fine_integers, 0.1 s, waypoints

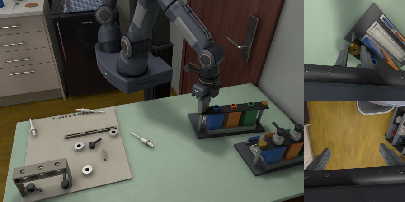R 250 -279 305, 0 0 -100, 0 100 0, 110. L -29 609 135, 0 0 -100, -96 -28 0, 25. Base. Camera 510 1196 775, -37 -69 -62, -88 47 1
25043,-27872,30516,0,-31410,3,11000,-2923,60905,13464,25132,-18787,-39,2485,0,0,0

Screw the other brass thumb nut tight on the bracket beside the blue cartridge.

25131,-27944,30484,0,-31412,-11,11000,-2912,60825,13400,17472,-26067,-54,1920,12,-22,-11
